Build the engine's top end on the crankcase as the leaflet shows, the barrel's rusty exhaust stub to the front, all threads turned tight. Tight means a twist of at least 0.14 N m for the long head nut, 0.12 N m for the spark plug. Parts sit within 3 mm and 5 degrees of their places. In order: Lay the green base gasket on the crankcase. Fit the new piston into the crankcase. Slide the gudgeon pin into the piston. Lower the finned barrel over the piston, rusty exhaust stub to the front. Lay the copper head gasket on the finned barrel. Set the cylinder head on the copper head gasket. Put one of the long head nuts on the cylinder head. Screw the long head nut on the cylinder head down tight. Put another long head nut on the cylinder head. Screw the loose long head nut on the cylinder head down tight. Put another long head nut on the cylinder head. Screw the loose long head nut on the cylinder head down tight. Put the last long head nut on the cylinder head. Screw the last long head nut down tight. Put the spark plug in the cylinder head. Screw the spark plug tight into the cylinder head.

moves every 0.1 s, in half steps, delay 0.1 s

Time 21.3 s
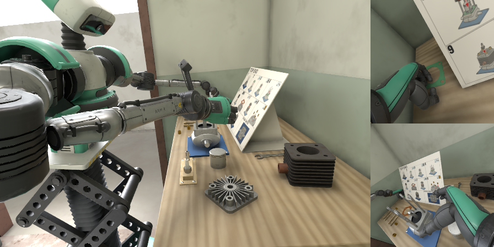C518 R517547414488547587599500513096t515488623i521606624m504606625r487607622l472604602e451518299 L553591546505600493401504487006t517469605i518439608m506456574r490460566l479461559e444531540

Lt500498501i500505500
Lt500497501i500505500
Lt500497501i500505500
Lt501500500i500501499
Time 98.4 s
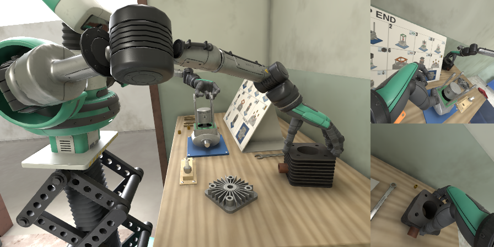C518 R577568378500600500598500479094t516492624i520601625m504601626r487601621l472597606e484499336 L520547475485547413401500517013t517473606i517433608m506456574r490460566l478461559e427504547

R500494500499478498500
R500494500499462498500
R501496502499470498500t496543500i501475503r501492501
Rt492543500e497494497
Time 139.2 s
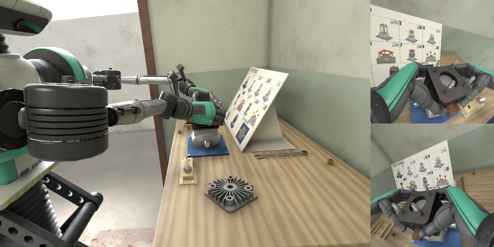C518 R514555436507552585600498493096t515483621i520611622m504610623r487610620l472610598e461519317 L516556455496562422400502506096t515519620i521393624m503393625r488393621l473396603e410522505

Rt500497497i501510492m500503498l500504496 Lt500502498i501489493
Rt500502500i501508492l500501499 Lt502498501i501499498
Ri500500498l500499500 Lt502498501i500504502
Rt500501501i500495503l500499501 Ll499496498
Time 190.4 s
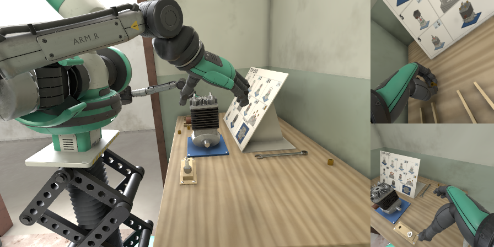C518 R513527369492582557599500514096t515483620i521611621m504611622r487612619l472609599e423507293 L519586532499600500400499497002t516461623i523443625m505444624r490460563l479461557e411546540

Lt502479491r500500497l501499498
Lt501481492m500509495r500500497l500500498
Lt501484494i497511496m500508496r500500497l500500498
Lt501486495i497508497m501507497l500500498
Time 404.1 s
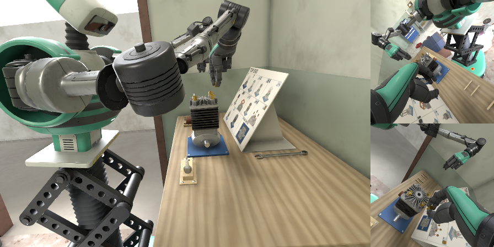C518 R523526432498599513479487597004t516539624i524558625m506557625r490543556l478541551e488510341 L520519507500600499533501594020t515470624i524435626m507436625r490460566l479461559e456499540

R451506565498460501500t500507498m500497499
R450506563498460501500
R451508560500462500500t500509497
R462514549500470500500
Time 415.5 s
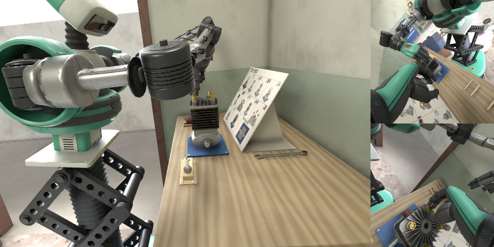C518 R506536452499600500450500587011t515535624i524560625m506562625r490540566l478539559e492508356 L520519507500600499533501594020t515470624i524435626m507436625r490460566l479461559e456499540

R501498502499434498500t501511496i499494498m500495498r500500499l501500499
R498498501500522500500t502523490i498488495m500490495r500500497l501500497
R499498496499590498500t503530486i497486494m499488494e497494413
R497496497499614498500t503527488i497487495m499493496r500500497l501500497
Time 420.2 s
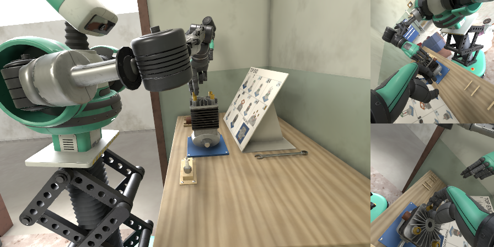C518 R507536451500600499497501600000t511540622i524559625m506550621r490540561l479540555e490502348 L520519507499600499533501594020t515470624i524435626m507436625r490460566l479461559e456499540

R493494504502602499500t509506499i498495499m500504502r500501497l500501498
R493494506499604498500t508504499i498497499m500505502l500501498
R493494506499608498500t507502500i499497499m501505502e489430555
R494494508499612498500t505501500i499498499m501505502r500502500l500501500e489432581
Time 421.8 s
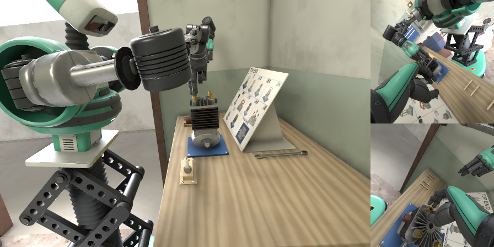C518 R506536452500600499475500597015t514533624i524561626m506564625r490540564l478539558e492507354 L520519507500600499533501594020t515470624i524435626m507436625r490460566l479461559e456499540

R499500502500384500500t501509497i499495498m500495498l501500500
R498500501499412498500t503522491i498488495m499488496r500501498l501500498e500496585
R500500500499494498500t504533483i497483492m499483493r500500497l501500497
R500498500499574498500t504533483e499492427
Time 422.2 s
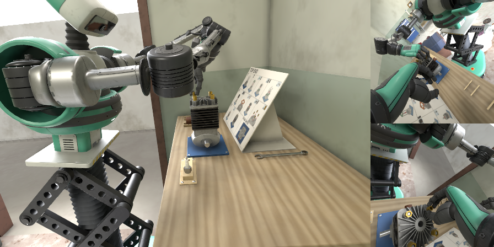C518 R507536452499600500420500560005t516537623i524558625m506557622r490540564l479539558e492509367 L520519507500600499533501594020t515470624i524435626m507436625r490460566l479461559e456499540

R498496499499610498500t504531484i497483493m500494497r500500497l501500497
R496496501499616498500t503529486i496484493m500494498r500500497
R495496504502612499500t503523489i496486494m500496498l500500498e481452424
R495496504502608499500t503521491i496489496m500496499r500500497l500500498
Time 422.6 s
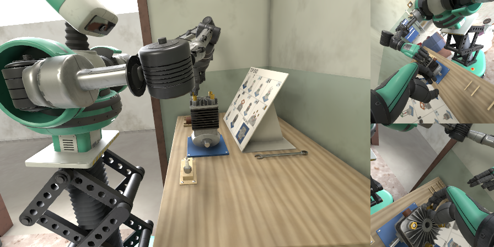C518 R507536451500600499483501599002t514539623i525558625m506555622r491540561l480539555e490504349 L520519507499600499533501594020t515470624i524435626m507436625r490460566l479461559e456499540

R495494504502604499500t503518493i497490497m500499500l500500498
R495494506502604499500t503514494i498492497m500500501r499501497l500501498
R496494507500606500500t502512496i498493498m500501501
R496494507500610500500t502509497i498495498m500502501l500501499e491428555
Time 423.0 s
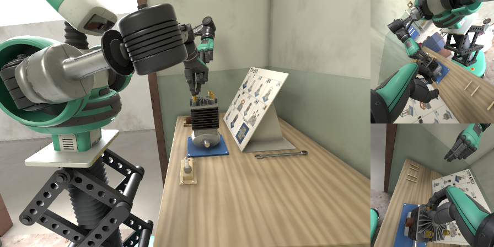C518 R506536451499600500548500588003t514538623i524558625m506556623r491540558l479540553e488494346 L520519507499600499533501594020t515470624i524435626m507436625r490460566l479461559e456499540

R496492507499612498500t503510497i498495498m500501500r500501499l500501499
R498492507499614498500t504509497i499496498
R499492504499584498500t502504499i500498499
R501494502499538496500t500499500i500501500r500499501l500499501
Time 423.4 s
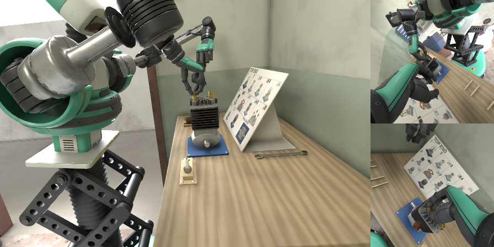C518 R505536452499600500598501519005t513538623i524557625m506560624r490541557l478541552e486481363 L520519507500600499533501594020t515470624i524435626m507436625r490460566l479461559e456499540

Rt500498500m500499499
Rt500498500i500503501
R500496500500500500500t500498500i500503501m500501500
Rt500497500i500504500m500503500
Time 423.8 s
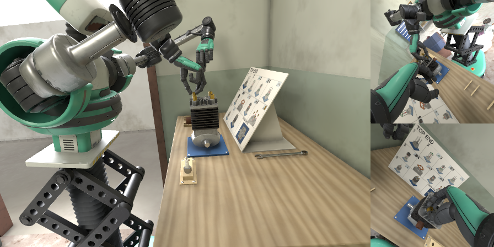C518 R505535452500600500599500510009t513535623i524559625m506560624r490540558l478540553e486480364 L520519507500600499533501594020t515470624i524435626m507436625r490460566l479461559e456499540

Rt500497500m500504500
hold
Rt501498500i500502500m500501500r500500502l501500502
Rt502498500r500499503l501498503
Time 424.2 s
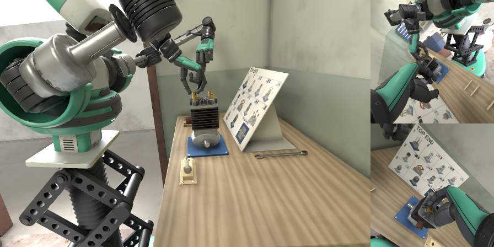C518 R505535452500600500599500510016t513532623i524562625m506564624r490540558l478540553e486480364 L520519507500600499533501594020t515470624i524435626m507436625r490460566l479461559e456499540

Rt502498501m501500501r500501504l501499505
Rt501498501r500500503
Rr500500502
Rr500500502l500500502
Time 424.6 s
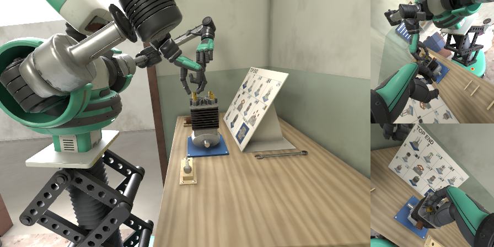C518 R505535452500600500599500510019t514530624i524564625m506564625r490540562l479539557e486480364 L520519507500600499533501594020t515470624i524435626m507436625r490460566l479461559e456499540

Rr500500502
R500500500t501500500r500500502
Rr500500502
R500502500500468500500
R501502498500422500500e505524432
R503502495500394500500
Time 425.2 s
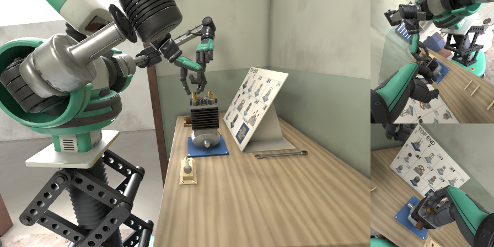C518 R505535452500600500598500518019t515529624i524564625m507564625r490540566l479539559e486481362 L520519507500600499533501594020t515470624i524435626m507436625r490460566l479461559e456499540

R503500495502388499500
R501502498502390499500
R504500499502392499500
R504502501502394499500
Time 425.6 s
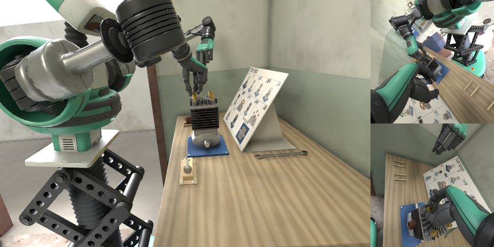C518 R506536452500600499558501582019t515529624i524564625m507564625r490540566l479539559e488492347 L520519507500600499533501594020t515470624i524435626m507436625r490460566l479461559e456499540

R504502501500396500500
R502500499500394500500t500504500i500497500m500496500e517552543
R502500499500390500500t500505500i500496500m500495500
R501502502502386499500t500505500i500496500m500495500
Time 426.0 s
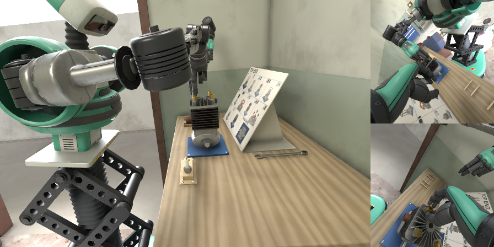C518 R506536452500600499475501597016t515531624i524562625m507562625r490540566l479539559e492506354 L520519507500600499533501594020t515470624i524435626m507436625r490460566l479461559e456499540

R501500504502384499500m500499500e509510606
R499500502500410500500t501510497i499495499m499495498r500501499l500500499
R498500501498494499500t502520493i498490497m499491496r500500497l501500498
R499500498498574499500t502523490i498489496m499490495l501500497e497494428
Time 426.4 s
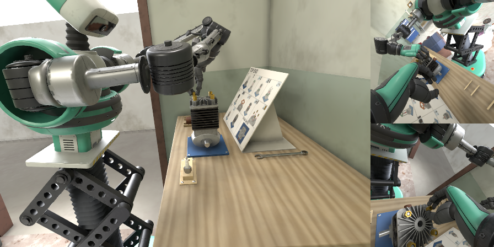C518 R507536452499600501421499561009t515535624i524560625m506558625r490540565l479539559e493508369 L520519507500600499533501594020t515470624i524435626m507436625r490460566l479461559e456499540

R498498494500610500500t502521491m500494497r500500497
R495496497502614499500t504516494m500499500r500500497l501500497
R494496502502612499500t506513496m500500501r500500497e481454424
R495494504502608499500t507511497i498492498r500500497l500500498
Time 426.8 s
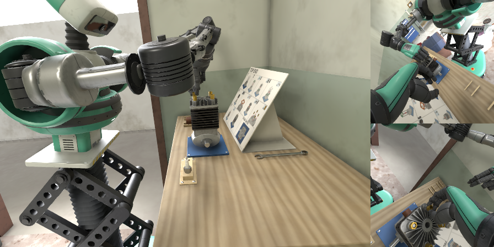C518 R507536451500600499473501596000t511540622i524559625m506550621r491540562l479539556e491505352 L520519507499600499533501594020t515470624i524435626m507436625r490460566l479461559e456499540

R495494504502602499500t508509497i498493498m500501501r499500497l500500498
R495494504502600499500t508506499i499496499m500504502l500501498
R493494506499604498500t507504499i499497499m501505502r500501498e487424525
R493494506499608498500t506502500i499498499l500501499e488424552
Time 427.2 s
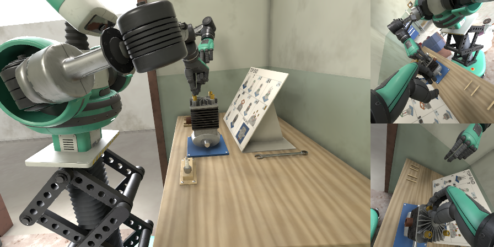C518 R506536451499600500547501588001t512538623i524559625m505550622r490540558l479539553e488493345 L520519507499600499533501594020t515470624i524435626m507436625r490460566l479461559e456499540

R494494508499612498500t504501499m500504501r500502500l500501500e491434574
R494492508499612498500i500498499l500500501e490444593
R496494507499558498500t500502500i500499500m500501501r500500501
R499496504499468498500t497501500i500500501m500497499r500499500l500499500
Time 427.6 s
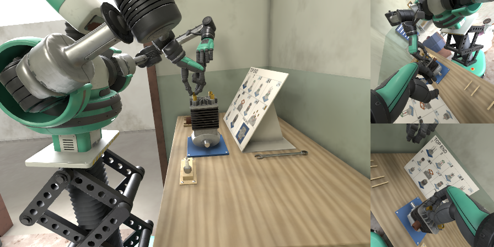C518 R506535451499600500598500522006t516537624i524559625m505556624r490542558l479540553e485479361 L520519507500600499533501594020t515470624i524435626m507436625r490460566l479461559e456499540

R501500502499408498500t498500500i500501500m500497498l500500499
R502502499499388498500t499499500i500502500m501498498e507554427
R502502499499390498500t500498500i500503500m501499499
R501500502502396499500t500497500i500504500m501502500
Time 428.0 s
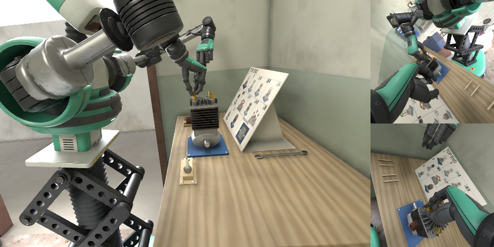C518 R506536451500600499566501575008t514534624i524560626m506555623r490540558l478540552e487489347 L520519507499600499533501594020t515470624i524435626m507436625r490460566l479461559e456499540

R501500502502398499500t501495500i500504500m500507501r500500502l500500503
R502502499500398500500i500502500m500509502r500498503l500499503e519584515
R504502499499394498500t501504500i500496500m500505502r500500508l501499507
R504504499500390500500t501506500i500494500m500502501
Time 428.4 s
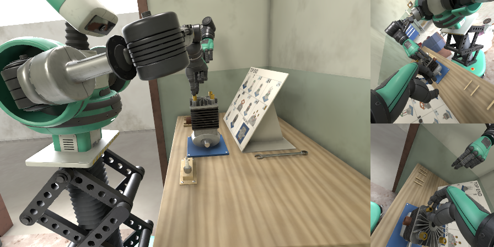C518 R506536452500600499499501600019t514530624i524564626m506563625r491539560l478539555e491504350 L520519507500600499533501594020t515470624i524435626m507436625r490460566l479461559e456499540

R502502501500386500500i500494500
R499502502500384500500t501513496i499493498m500492498r499501500l500501500
R499500502501398498500t503525489i498487494m499486494r500500497l500500498
R498500501499476498500t503530486i497485493m499485493r500500497l501500497e500494521
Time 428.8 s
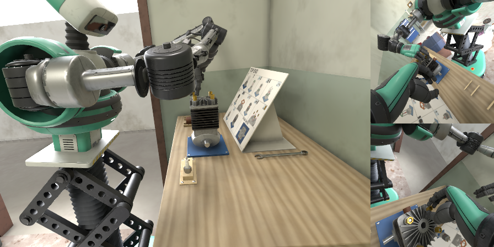C518 R507536452499600500433500574010t515536624i524559626m506562625r490540566l479539559e493509364 L520519507500600499533501594020t515470624i524435626m507436625r490460566l479461559e456499540

R498498501499562498500t503525489i497487495m500493497r500500497l501500497
R498496499499608498500t502523490m500498500r500500497e495488399
R498496499500616500500t502521491r500500497l500500498
R496496501500612500500t501518493i498489496m500499500r500500497l500500498e483454424
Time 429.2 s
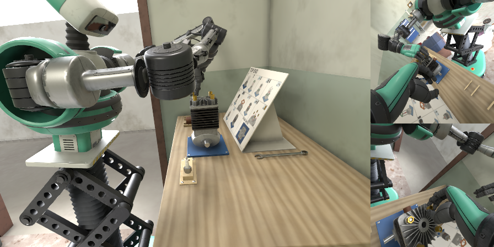C518 R507536451500600499460501592003t516539623i524559625m506554622r490540561l479539556e491507353 L520519507500600499533501594020t515470624i524435626m507436625r490460566l479461559e456499540

R497496503502608499500t501513495i498491497m500501500l500500498
R497496505502604499500t501511496i498493498m501502501r500501497l500501498
R497494505502604499500t501509497i498495498l500501498
R497494505500606500500t502508497i499495498m501502501
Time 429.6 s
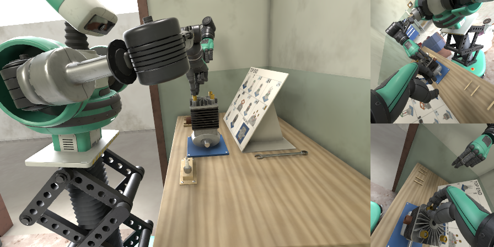C518 R506536451500600500527500596004t514538624i524558625m506556623r490540559l479540553e489498345 L520519507500600499533501594020t515470624i524435626m507436625r490460566l479461559e456499540

R497494505500610500500r499501499l500501499e492428548
R497494505500612500500m500499500l500501499
R497492505499614498500t504512496i499495498m499497498r499501499
R497492505498590499500t502506498i499497499m500498499e492460586
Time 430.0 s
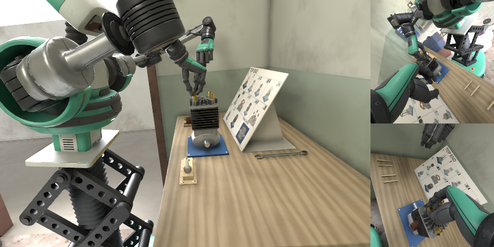C518 R506536452499600501587501549006t513537623i524558625m506558624r490542557l478541552e487485353 L520519507499600499533501594020t515470624i524435626m507436625r490460566l479461559e456499540

R499494504498548499500t500499500i500501500m500499500r501499500l500499501
Rt500498500m501500499
Rt500498500i500503500m500500499
Rt500498500i500503500m500501499
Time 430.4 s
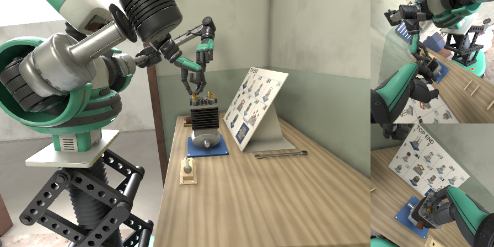C518 R505535452500600501600500510008t512536624i524558625m506560625r490541557l478541552e486480364 L520519507500600499533501594020t515470624i524435626m507436625r490460566l479461559e456499540

Rt500497500i500503500m500502500
Rt500497500i500503500m500503500
hold
hold
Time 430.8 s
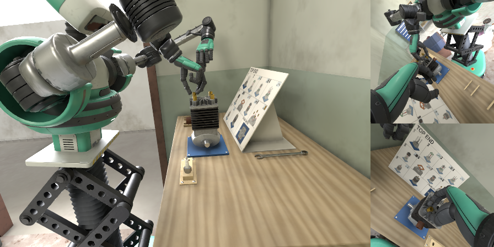C518 R505535452500600500599500510016t512532624i524563625m506563624r491541557l478540552e486480364 L520519507500600499533501594020t515470624i524435626m507436625r490460566l479461559e456499540

Rt501498500r500500502l501500502
Rt502498501r500499504l501499504
Ri500501501m500500501l500499503
Rt502499501r499500506
Rl500500502
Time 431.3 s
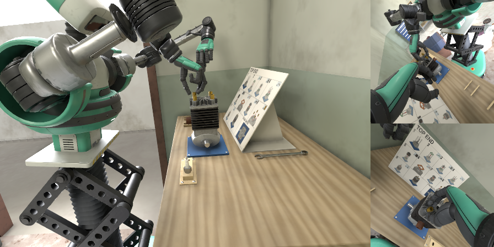C518 R505535452500600500599500510019t514530624i524564625m506564625r491540561l478539556e486480364 L520519507500600499533501594020t515470624i524435626m507436625r490460566l479461559e456499540

hold
R499500498500476500500r500500502
R501500498500430500500l501500502
R501502496500398500500e505540413
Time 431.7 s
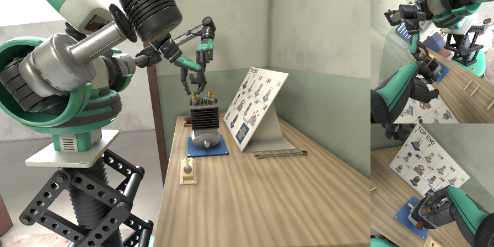C518 R505535452500600500597501523019t515530625i524564626m506564625r490540565l478539557e487483359 L520519507500600499533501594020t515470624i524435626m507436625r490460566l479461559e456499540

R503500495502390499500
R503500497502390499500l500500501
R504500499502392499500
R504502501502394499500
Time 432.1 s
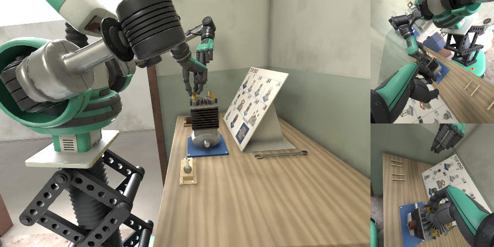C518 R506536452499600499561501579019t515530625i524564626m506564625r490540566l479539559e488491348 L520519507500600499533501594020t515470624i524435626m507436625r490460566l479461559e456499540

R504502501502396499500
R502502499500394500500t500504500i500496500m500497500
R502500499500390500500t500506500i500494500m500495500e516542562
R501500502500386500500t500506500i500494500m500495500
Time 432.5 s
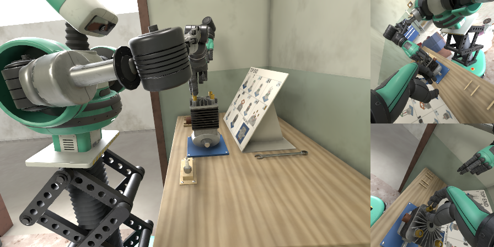C518 R506536452500600499479501598016t515531625i524562626m506562626r490540566l479539559e491506353 L520519507500600499533501594020t515470624i524435626m507436625r490460566l479461559e456499540

R499500504502384499500t500505499i500496499m500497499
R499500502502398499500t501512495i499493497m500495497r500500498l500500498e502500598
R500500500500476500500t500501499i500498499m500499500r500500501l501500500
R499500498498562499500m500501501r500500501l500500501
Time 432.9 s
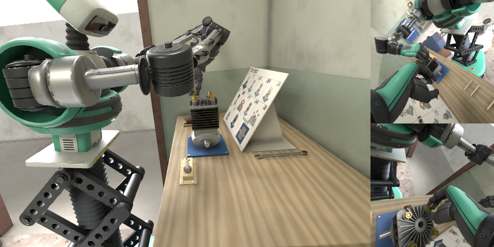C518 R507536452499600501421499562007t515536624i524559625m506557624r490540565l479539559e493508368 L520519507500600499533501594020t515470624i524435626m507436625r490460566l479461559e456499540

R499500496499608498500t500507498i499496499m500500501r500501500l500500501e495488399
R499498496499614498500t502513496i498493498m500496498r500500497l500500497
R498496499502612499500t504519494i498491497m499493497l501500497
R496496501502608499500t504514495m499494497r500500497e480444439
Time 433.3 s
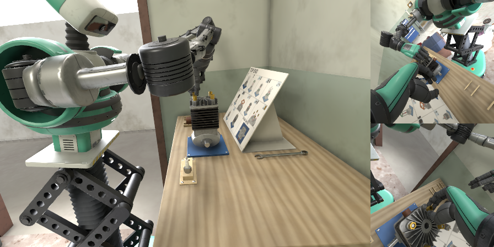C518 R507536451500600499479501598005t513537623i524559626m506557624r490540564l479539558e491504350 L520519507499600499533501594020t515470624i524435626m507436625r490460566l479461559e456499540

R494496502502604499500t504512496m500497498r500500497l501501498
R495494504502602499500t504510497i498493498m501502501l501500498
R493494506502604499500t505508498i498494498m501504502r500500497l500500498
R493494506499606498500t505507498r500500497l500500498e488424543
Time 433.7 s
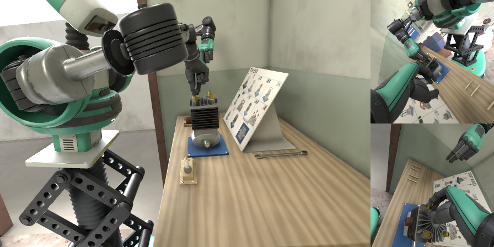C518 R506536451499600500552501586003t513538624i524558626m506554623r490540561l479540555e487490347 L520519507499600499533501594020t515470624i524435626m507436625r490460566l479461559e456499540

R494492508499610498500t505505499i499496499m500504502l500500498e490428570
R494492508499614498500t505503499r500501499l500501499e490440593
R496494507501574498500t503502499i500498499m500501500
R499496504499486496500t498500500i500500499m500497499r500500501l500500501
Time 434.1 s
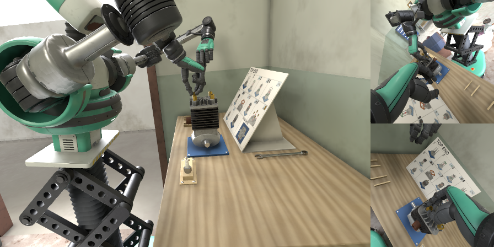C518 R506536451499600500595501532006t515537624i524558626m506557625r490540559l479540553e486480358 L520519507500600499533501594020t515470624i524435626m507436625r490460566l479461559e456499540

R502498499499416498500t497499500i500502500m500497498
R501500498499390498500t498499500i500503501m500498498e506550423
R501502498502390499500t499499500i500503501m500500499
R502500501502396499500t499498499i500503500m500501499
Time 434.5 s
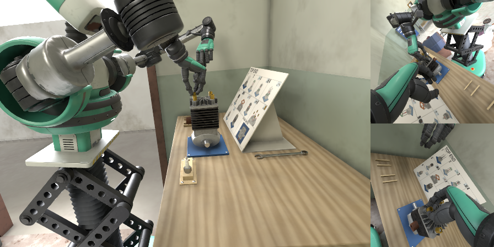C518 R506536452499600499576501565009t513535624i524559626m506558624r490540560l479540554e487486351 L520519507499600499533501594020t515470624i524435626m507436625r490460566l479461559e456499540

R502502501501398498500t500495500i500505500m501505500r500500502l500500502
R504502501499398498500t502495500i500504500m501507501l501499503e518580511
R504502499499396498500t503499501i500497500m500501502r500500506l500499505
R504504499500390500500i500494500m500497501
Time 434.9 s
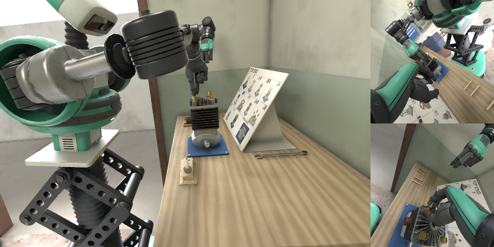C518 R506536452500600499502501600019t514530624i524564626m507564625r490540562l479539556e490504349 L520519507500600499533501594020t515470624i524435626m507436625r490460566l479461559e456499540

R502500499500386500500t501501500i500494499m500495500
R499502502500384500500t500505499m500498499
R499500502499390498500t501515496i499493498m499495498r500500498l501500499
R498500501499458498500t502525491i498489496m499491495r500500497l501500497e499496540
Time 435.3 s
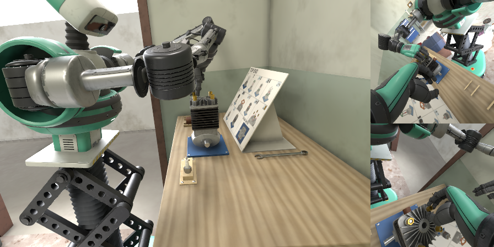C518 R507536452500600500436500577013t515531624i524559625m506559625r490540566l478539559e492509363 L520519507500600499533501594020t515470624i524435626m507436625r490460566l479461559e456499540

R499500498499548498500t503529487i497485494m499488494
R499498496499602498500t503525489i497487494m500492496r500500497l501500497e495492401
R497498497500614500500t504520492i497486494m500499500r500500497
R496496501502612499500t507518493i497487495m500502502l501501498e486462417
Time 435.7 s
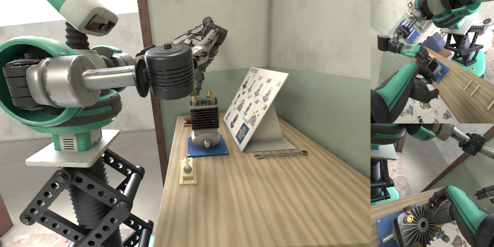C518 R507536451500600499456501590000t512540622i524558625m506549620r491540562l479539556e492508354 L520519507499600499533501594020t515470624i524435626m507436625r490460566l479461559e456499540

R495496504502608499500t507514495i497489496m500502502r500500497l500500498
R495496504502606499500t507511496i497491497m500504502l500500498
R495494504500604500500t508508497i498493497m501505502r499500497l500500498
R493494506500606500500t507504499i498494498m501506502r499501498l500501498e489426518
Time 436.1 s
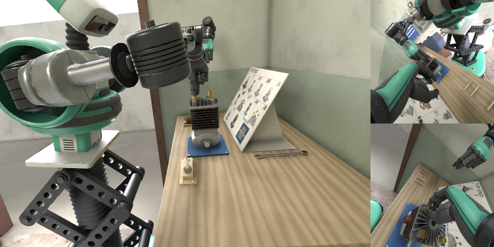C518 R506536451499600500524500597001t512539623i524558625m505551622r491540559l479539554e489500346 L520519507499600499533501594020t515470624i524435626m507436625r490460566l479461559e456499540

R493494506499608498500t507503499i499494498e492428542
R493492506499610498500t507507498i498492497m500502501l500501499e493434569
R494492508499612498500t507510497m500499500r500501499l500501499e493442590
R496494507499598498500t501506498i499495498m500498499
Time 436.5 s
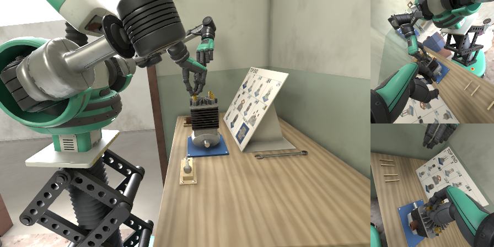C518 R506536451499600500585501553005t516537623i524558625m506556624r490541557l479540552e487486352 L520519507499600499533501594020t515470624i524435626m507436625r490460566l479461559e456499540

R497494505499556496500t497500500i500501500m500498499r500500501l500499500
Rt497498500i500502500m500499499r500499501
Rt498497500i500503500
Rt499497500i500503501m500500499
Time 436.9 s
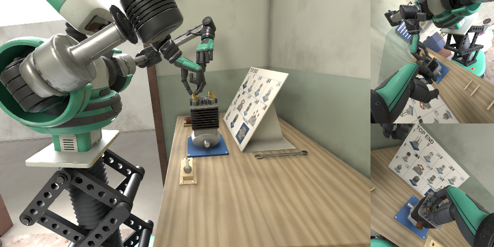C518 R506535452500600501599500510008t514536624i524559625m506558625r490540558l478540552e486481364 L520519507499600499533501594020t515470624i524435626m507436625r490460566l479461559e456499540

R499498502498500501500t499497500i500503500m500501499
Rt500497500i500503500m501502499
Rm501502499
hold
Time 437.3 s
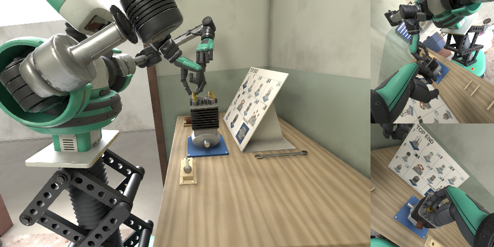C518 R505535452500600500600500510014t514532623i524562625m506560624r490540558l478540552e486481364 L520519507500600499533501594020t515470624i524435626m507436625r490460566l479461559e456499540

Rm500500499
hold
Rm500499499
Rm500498499
hold
Rm500498500
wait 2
R500500500500454500500m500498500
R499502498500408500500e507536419
